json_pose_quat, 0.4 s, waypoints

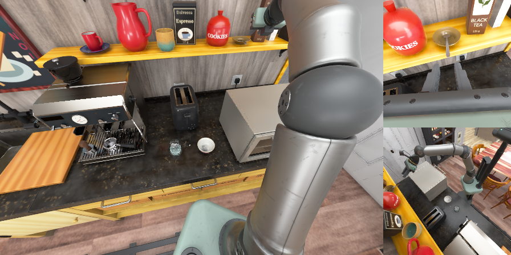R 726 169 1437, 79 30 -54, 36 -93 0, 26. Base. Camera 4 179 1587, 60 24 -76, 37 -93 0
{"arm": {"position": [0.726, 0.169, 1.437], "rotation": [0.087, -0.863, -0.159, -0.472], "gripper": 0.026}, "base": [0.000, 0.000, 0.000]}

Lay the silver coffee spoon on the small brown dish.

{"done": true}
